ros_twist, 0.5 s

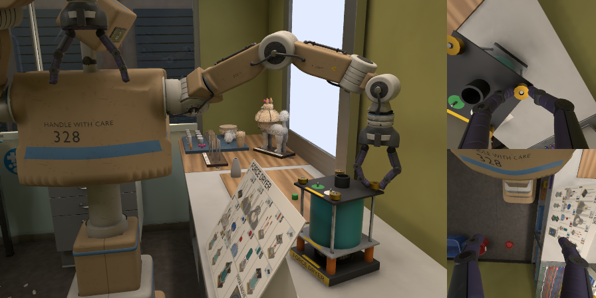R 282 46 524, 0 0 -100, 0 100 0, 126, tips 0 -74 146, 0 74 147. L 321 709 244, 0 0 -100, 59 81 0, 18, tips 0 17 145, 0 -17 146. Base. Camera 1141 190 576, -95 16 -26, 17 99 -2

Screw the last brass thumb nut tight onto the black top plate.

right_twist: {linear: {x: 0.000, y: 0.000, z: 0.000}, angular: {x: 0.00, y: 0.00, z: 0.00}}
right_gripper: {position: 0.126}
right_thumb: {thumb_x: 0.000, thumb_y: 0.000, thumb_z: 0.000}
right_index: {index_x: 0.000, index_y: 0.000, index_z: 0.000}
left_twist: {linear: {x: 0.000, y: 0.001, z: 0.000}, angular: {x: 0.01, y: 0.02, z: -2.09}}
left_gripper: {position: 0.003}
left_thumb: {thumb_x: 0.000, thumb_y: 0.000, thumb_z: 0.000}
left_index: {index_x: 0.000, index_y: 0.000, index_z: 0.000}
cmd_vel: {linear: {x: 0.000, y: 0.000}, angular: {z: 0.000}}
